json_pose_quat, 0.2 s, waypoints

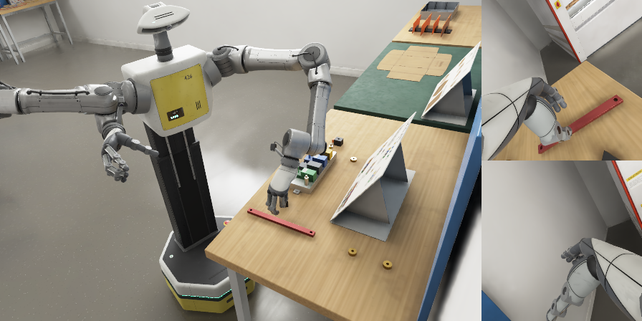R 530 -326 433, 85 42 -31, 48 -86 17, 104, tips 9 -10 133, 25 112 135, 7 113 135, -11 113 131. L 611 60 86, -1 0 -100, -35 94 1, 39, tips 14 -23 134, 25 -78 135, 7 -79 135, -11 -43 71. Base. Camera 1334 -508 935, -70 43 -57, 58 81 -11
{"right": {"position": [0.530, -0.326, 0.433], "rotation": [0.081, -0.768, -0.252, -0.583], "gripper": 0.104, "thumb": [0.009, -0.010, 0.133], "index": [0.025, 0.112, 0.135], "middle": [0.007, 0.113, 0.135], "ring": [-0.011, 0.113, 0.131]}, "left": {"position": [0.611, 0.060, 0.086], "rotation": [0.005, 0.178, -0.984, -0.002], "gripper": 0.039, "thumb": [0.014, -0.023, 0.134], "index": [0.025, -0.078, 0.135], "middle": [0.007, -0.079, 0.135], "ring": [-0.011, -0.043, 0.071]}, "base": [0.000, 0.000, 0.000]}

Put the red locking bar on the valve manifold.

{"right": {"position": [0.529, -0.325, 0.434], "rotation": [0.080, -0.767, -0.253, -0.583]}, "left": {"position": [0.612, 0.057, 0.077], "rotation": [0.001, 0.179, -0.984, 0.001], "gripper": 0.040}}
